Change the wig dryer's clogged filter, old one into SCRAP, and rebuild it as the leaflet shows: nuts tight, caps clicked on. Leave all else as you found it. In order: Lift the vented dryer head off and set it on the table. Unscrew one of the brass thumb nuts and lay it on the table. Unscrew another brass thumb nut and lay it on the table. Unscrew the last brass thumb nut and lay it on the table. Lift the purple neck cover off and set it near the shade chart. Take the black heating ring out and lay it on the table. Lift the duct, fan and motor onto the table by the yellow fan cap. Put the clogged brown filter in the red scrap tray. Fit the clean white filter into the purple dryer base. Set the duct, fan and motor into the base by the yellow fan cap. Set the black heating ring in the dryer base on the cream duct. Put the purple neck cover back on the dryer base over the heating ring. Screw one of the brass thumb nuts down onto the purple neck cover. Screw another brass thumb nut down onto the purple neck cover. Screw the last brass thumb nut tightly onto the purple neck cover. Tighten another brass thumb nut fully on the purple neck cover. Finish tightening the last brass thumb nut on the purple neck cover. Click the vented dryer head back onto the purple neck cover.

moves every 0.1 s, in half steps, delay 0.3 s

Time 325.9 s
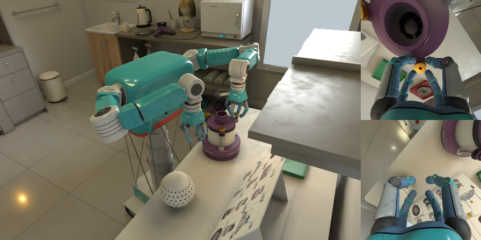C533 R501645443500600500587500450032t500477624i523500623m500523623r478500623e435607416 L549652490500600500407500538032t500522623i523500623m500477623r478500623e576606557

L497496501500382500500
L497496501500384500500
L497496501500384500500
L499496502500382500500
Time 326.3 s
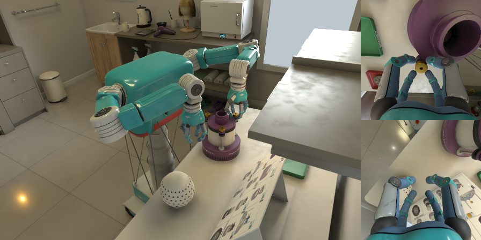C533 R501645443500600500587500450032t500477624i523500623m500523623r478500623e435607416 L549652490500600500412500453032t500523623i523500623m500478623r478500623e575603558

L497498501499382502500e495480502
L497498501499382502500
L499496502500382500500
L499496502500382500500
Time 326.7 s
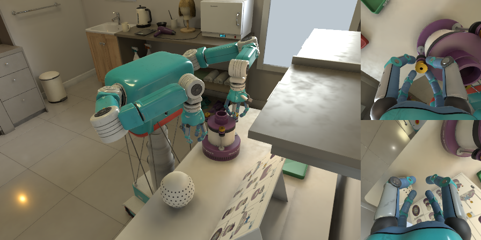C533 R501645443500600500587500450032t500477624i523500623m500523623r478500623e435607416 L549652490500600500480500402032t500523623i523500623m500478623r478500623e574599558

L500496500500384500500
L498498499500384500500
L497498501500382500500e489476500
L497496501499382502500
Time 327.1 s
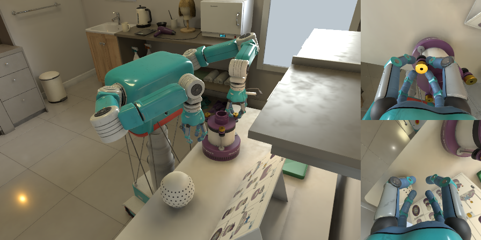C533 R501645443500600500587500450032t500477624i523500623m500523623r478500623e435607416 L549652490500600500563500422032t500523623i523500623m500478623r478500623e573595559

L497496501499382502500
L499498502500382500500
L497498501500382500500
L497496501499390502500
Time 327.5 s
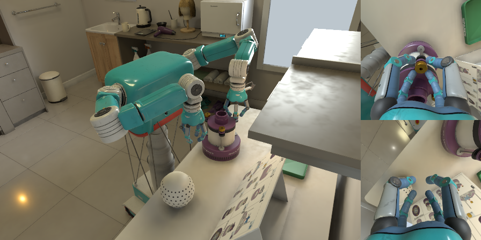C533 R501645443500600500587500450032t500477624i523500623m500523623r478500623e435607416 L549652490500600500600500498032t500523623i523500623m500478623r478500623e571591559

L496496499499430502500m500498501
hold
L499498502m500499500
L499498502500500500500
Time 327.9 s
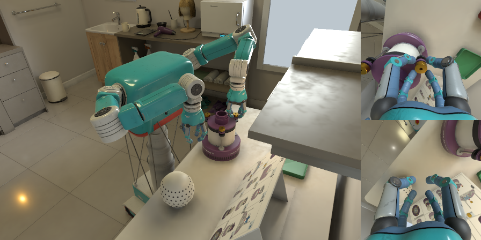C533 R501645443500600500587500450032t500477624i523500623m500523623r478500623e435607416 L549652490500600500575500566031t500523623i523500623m500478623r478500623e569587559

Lt500496500i496500500m500505500r504500500
L499496502500502500500t500495500i495500500r505500500
L499494504500504500500t500495500i495500500m500505500r505500500
L499496504500508500500t500495500i495500500m500506500r505500500
L499496502500516500500t500495500i495500500m500506500r505500500
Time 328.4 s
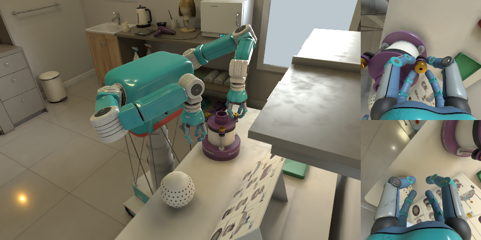C533 R501645443500600500587500450032t500477624i523500623m500523623r478500623e435607416 L549652490500600500574500567028t500521623i521500623m500479623r479500623e569587559

L499496502500530500500t500500499i495500500m500501500r500500499e500500500
L499498502501548498500t500496498i495500498m500507497r506500497
L497498501501576498500t500491495i488500493m500515492r514500493
L499498502500604500500t500490495i486500492m500517491r516500492
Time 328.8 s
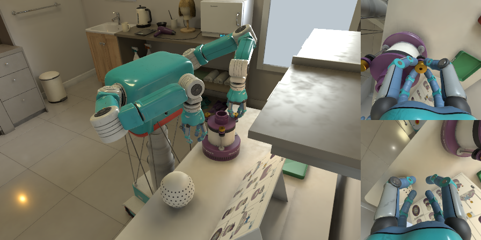C533 R501645443500600500587500450032t500477624i523500623m500523623r478500623e435607416 L549652490500600500581500559021t500517624i517500624m500482625r482500624e569587560

L499498502498616499500
L499496502498618499500r515500493
L499496502501618498500
L499498502501616498500t500490496i486500493m500516492r516500493
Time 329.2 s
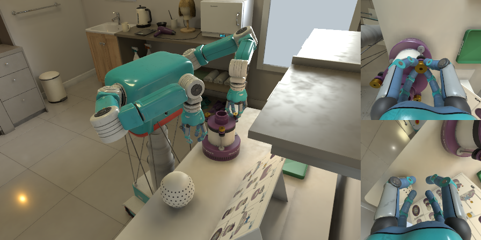C533 R501645443500600500587500450032t500477624i523500623m500523623r478500623e435607416 L549652490500600501600500501019t500516623i516500623m500483623r483500623e571591559

L499498504498618499500t500489495i485500492m500517491r517500492
L499496504498618499500m500518491r518500491e506514500
L499498504501616498500t500488494i484500491m500519490r519500490
L499498504501616498500t500486493i482500490m500520489r520500489
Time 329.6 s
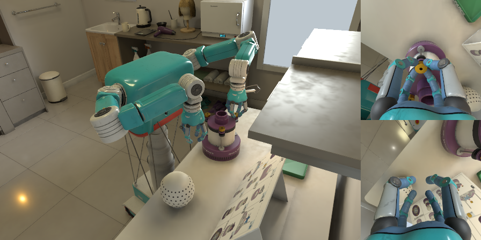C533 R501645443500600500587500450032t500477624i523500623m500523623r478500623e435607416 L549652490500600500564500423019t500516623i516500623m500483623r483500623e573596559

L499498504501618498500
L499498504501620498500
L499498504500618500500
L500498504500618500500
